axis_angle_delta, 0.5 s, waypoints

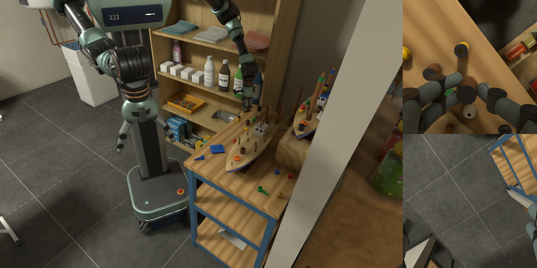R 614 -88 353, 0 0 -100, 0 100 0, 126, tips 0 -75 146, 12 74 147, -12 74 147. L 189 532 71, 4 0 -100, -98 21 -4, 14, tips 0 15 145, 12 -16 146, -12 -15 146. Base. Camera 1148 -138 785, -73 30 -62, 38 92 0

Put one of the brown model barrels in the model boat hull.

right position: 0.1 -0.1 -0.1; index: 0.0 0.0 0.0; middle: 0.0 0.0 0.0
left position: 9.8 -5.4 4.2; rotation: -0.04 -0.02 -1.00 10.4; gripper: 0.0; thumb: 0.0 -1.4 -0.6; index: 0.0 1.1 -0.4; middle: 0.0 1.1 -0.4
base: 0.0 0.0 0.0
